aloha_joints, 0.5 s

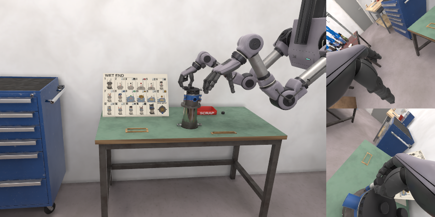R joints 32 6 89 6 -84 2, 632 -314 288, 0 1 -100, 100 -4 0, 20, tips 15 30 124, 22 64 125, 5 64 124, -11 40 58, -27 38 54. L joints 39 3 105 3 -107 1, 590 285 412, 0 0 -100, -100 0 0, 96, tips 15 12 123, 26 -105 124, 5 -106 125, -16 -106 122, -40 -102 103. Torso joints 518. Base. Camera 900 1314 653, -7 -95 -30, -100 6 4
[0.684, 0.050, 1.838, 0.052, -1.876, 0.014, 1.00, 0.015, 0.012, 0.123, 0.026, -0.105, 0.124, 0.005, -0.106, 0.125, -0.016, -0.106, 0.122, -0.040, -0.102, 0.103, 0.563, 0.111, 1.554, 0.098, -1.472, 0.034, 0.20, 0.015, 0.030, 0.124, 0.022, 0.064, 0.125, 0.005, 0.064, 0.124, -0.011, 0.040, 0.058, -0.027, 0.038, 0.054, 0.518, 0.000, 0.000, 0.000]

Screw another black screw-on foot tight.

[0.684, 0.049, 1.837, 0.052, -1.875, 0.014, 1.00, 0.015, 0.012, 0.123, 0.026, -0.105, 0.124, 0.005, -0.106, 0.125, -0.016, -0.106, 0.122, -0.040, -0.102, 0.103, 0.682, -0.095, 1.241, -0.638, -1.582, 0.974, 0.05, 0.017, 0.040, 0.121, 0.021, 0.056, 0.124, 0.005, 0.060, 0.123, -0.012, 0.043, 0.056, -0.027, 0.040, 0.051, 0.518, 0.000, 0.000, 0.000]
